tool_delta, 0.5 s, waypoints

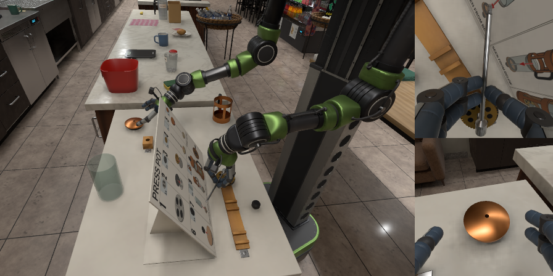R -256 570 873, -81 58 10, 6 -10 99, 100, tips 0 -59 145, 12 58 146, -12 58 147. L 65 570 505, -3 100 -4, -90 -1 44, 1, tips 0 9 145, 12 -9 146, -12 -8 147. Base. Camera 642, 3 62 79, 100 -5 0

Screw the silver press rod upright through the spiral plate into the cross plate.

R500500500500500500501t500500501i500501500m500500501 L483520470485555546499t500491496i500509496m500509495 B500500500
